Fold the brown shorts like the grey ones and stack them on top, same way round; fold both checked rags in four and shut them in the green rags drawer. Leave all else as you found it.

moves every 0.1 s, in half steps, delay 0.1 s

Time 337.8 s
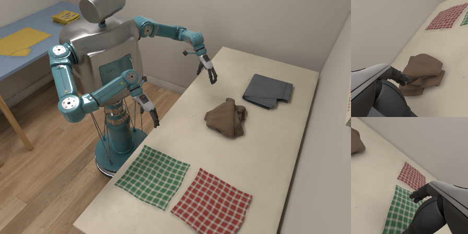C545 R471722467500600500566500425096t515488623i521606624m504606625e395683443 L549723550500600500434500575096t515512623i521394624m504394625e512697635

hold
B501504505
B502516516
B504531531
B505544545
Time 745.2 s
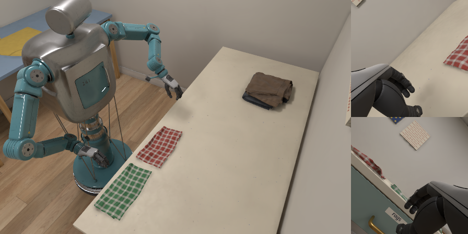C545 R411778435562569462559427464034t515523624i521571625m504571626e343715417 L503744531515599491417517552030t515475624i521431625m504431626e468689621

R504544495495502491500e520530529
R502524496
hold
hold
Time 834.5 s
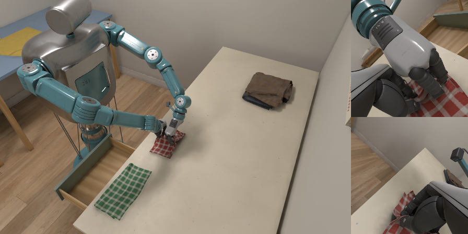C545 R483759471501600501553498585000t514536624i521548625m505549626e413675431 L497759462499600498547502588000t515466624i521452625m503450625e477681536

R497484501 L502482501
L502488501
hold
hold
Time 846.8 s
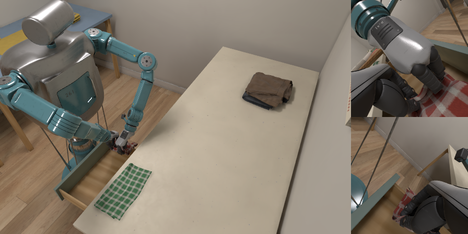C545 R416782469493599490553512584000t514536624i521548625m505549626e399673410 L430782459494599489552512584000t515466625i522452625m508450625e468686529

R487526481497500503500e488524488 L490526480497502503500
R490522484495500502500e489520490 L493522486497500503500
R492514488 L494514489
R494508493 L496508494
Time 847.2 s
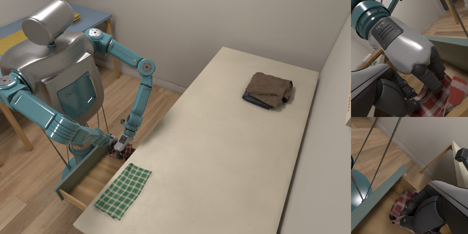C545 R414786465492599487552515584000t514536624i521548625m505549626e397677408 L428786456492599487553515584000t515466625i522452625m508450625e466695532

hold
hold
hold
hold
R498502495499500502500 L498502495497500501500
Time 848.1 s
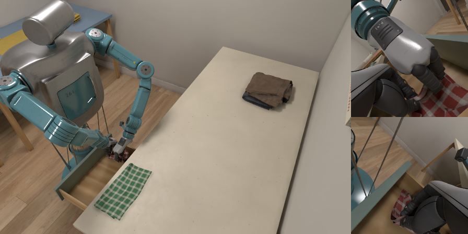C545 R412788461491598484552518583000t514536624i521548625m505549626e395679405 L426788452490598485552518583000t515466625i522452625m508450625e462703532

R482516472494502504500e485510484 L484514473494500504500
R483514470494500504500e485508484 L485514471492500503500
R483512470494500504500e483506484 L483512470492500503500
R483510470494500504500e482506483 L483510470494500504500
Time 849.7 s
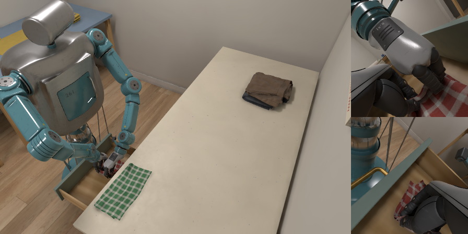C545 R401795442483595474551531581000t514536624i521548625m505549626e384683395 L415795433483595474550531581000t515466625i522452625m508450625e443719524

R498504499t504522491i499490495m500495496 L501504498t502477491i498511495m496504497
R499508497t502503497i500508500m499512500e489512495 L499508497t500496497i500492500m497493499
Rt501489500i500520500m500518499e489510495 Lt500509499i500481500m498485500
Rt501485500i500520500 L498502499t500513500i500481500m499487499
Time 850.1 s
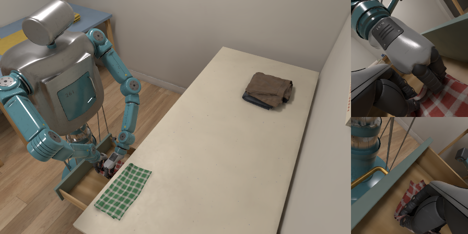C545 R400796442483595474550531581001t514538623i522553625m504555626e383684394 L415796433484595474550531581002t515464624i521448625m505446625e442720523

R501500498t501484501i499517500m500513499 Lt500514501i499483500m499485501
Rt500493501i499508501m500506500 Lt500507501i500493500m499492501
Ri499505501 Lt500505501i500498500
Rt500501500 Li500501500
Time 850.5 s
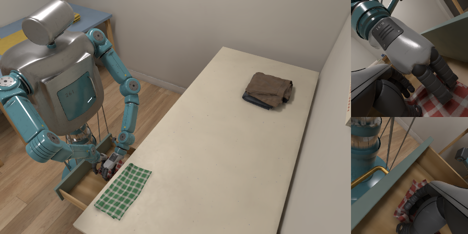C545 R400795442483595474551531581032t515522624i521569625m504570625e382684394 L415795432484595474550531581030t515475624i521429625m504430625e442720523

R500500500 L500500500
R500490500501500498500i500504501 L501490498501500498500t500504501
R500478500504500495500 L501478498503500497500
R500462500507500494500e471484473 L502460496507500494500t500502500
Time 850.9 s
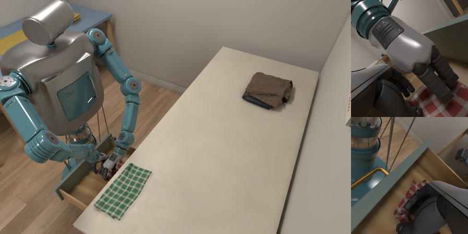C545 R400794442484595475551530581032t515524624i521572626m504570625e382684393 L415794432485595474551530581033t515478625i521430625m504430626e443719523

R498450499510500493500i500498500e460478466 L502450496510500493500t500499500
R496444498511500494500e455472464 L501444498511500494500t500498500
R498444499511500494500e459472470 L498444499511500496500
R500446500510500493500e462472473 L498444499511500496500
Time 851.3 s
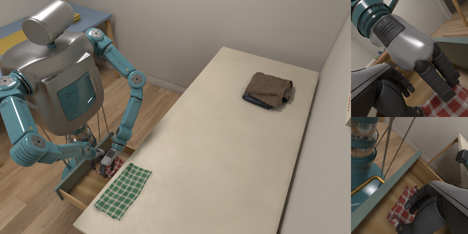C545 R400782442489598483552521583032t515524624i521571626m504570625e372678385 L415782432489598482552521583032t515477625i521430625m504430626e455698514

R500446500509500495500e463474476 L500446500511500494500
R498446499509500495500e462472478 L500446500511500494500
R498446499510500493500e463472481 L500444500510500493500
R500446500510500493500e464470483 L500444500510500493500
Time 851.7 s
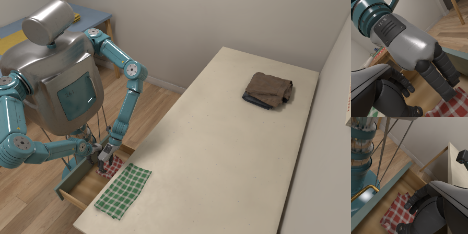C545 R400770442494599489553513584032t515524624i521570626m504570625e364672380 L415770432493599489553513584032t515477625i521430625m504430626e455675502

R500448500511500494500e465472486 L500448500510500493500
R500456500509500495500e472476489 L498458499509500495500
R500470500505500498500e481486493 L498470499506500496500
R501484498503500499500e490492498 L500482500
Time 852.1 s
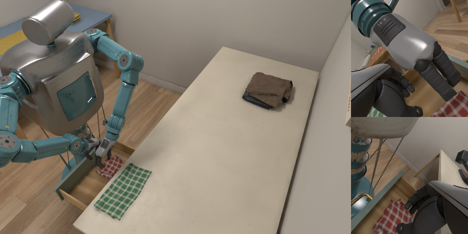C545 R400762442497600495553506585032t515524624i521570626m504570625e358667378 L415762432497600495553506585032t515477625i521430625m504430626e452664498

hold
hold
hold
R507490494t500497501i500502500m500503500e496492498 L507490494502500501500t500502500i500498500m500498500
R515476487501500498500t500491501i500508500m500508500e491480496 L515476487t500507500i500492500m500492500
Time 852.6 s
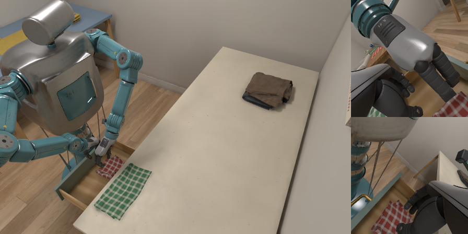C545 R400761442497600496553505585032t515524624i521570626m504570625e357666378 L415760432498600495553505585032t515477625i521430625m504430626e452661497

R524464480t500488500i500512500m500512500e490474498 L525464479503500499500t500512500i500487500m500488500
R530458474503500499500m500510500e482476496 L530458472503500497500e525514527
R536458470505500498500e474492495 L537458468503500497500e525530527
R540466466e470512493 L540466466e520542523
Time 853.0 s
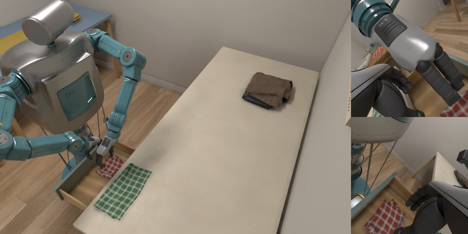C545 R406752437499600497553503585054t515512624i521582626m504582626e353662377 L421752428499600498553503585054t515487625i521418625m504418626e457664503

R542476462503500499500t500499500e477526494 L544476461503500499500e508552512
R544484457e490524498 L546484457e497558503
R547490456e504516502 L550490455e485558493
R550496455501500498500e514512504 L550496453e473554483
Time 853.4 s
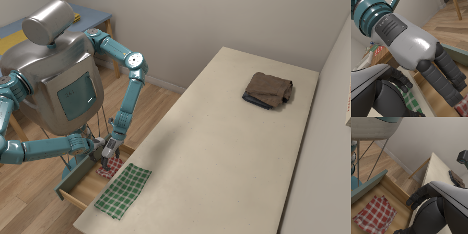C545 R415748429499600499553501585057t515511624i521582626m504583626e351666376 L431747419499600499553501585056t515489625i521417625m504418626e457676504

R550498453 L550498453501500498500e459546470
R550498455 L548498454e449532459
R539498463 L539498463
R528498473500500500500 L530498474
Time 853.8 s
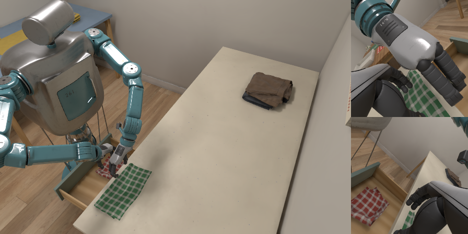C545 R425747420500600500553500585057t515511624i521582626m504583626e355669377 L441747410499600500553500585057t515489625i521417625m504418626e447683496

R516498485 L517498486
hold
hold
hold
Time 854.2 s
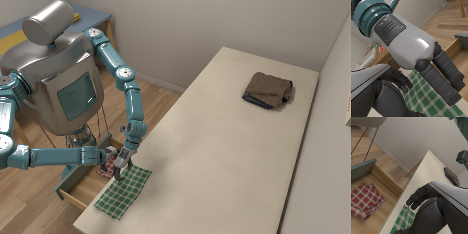C545 R428747417500600500553500585057t515511624i521582626m504583626e356669377 L444747407500600500553500585057t515489625i521417625m504418626e444683493

hold
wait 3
L502500501
R501500503 L503500503 B500499500
R503500503 L502500505 B500498500
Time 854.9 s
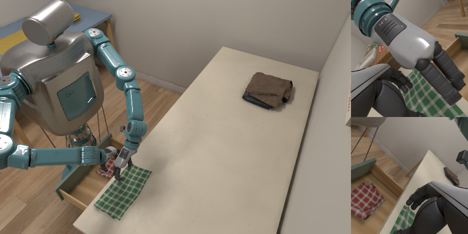C545 R428747417500600500553500585057t515511624i521582626m504583626e356669377 L444747407500600500553500585057t515489625i521417625m504418626e444683494

R504502506 L502500505 B500497500
R506502507 L504500506 B500496500
R507500510 L507500510 B500494500
R508500512 L508500510 B500493500
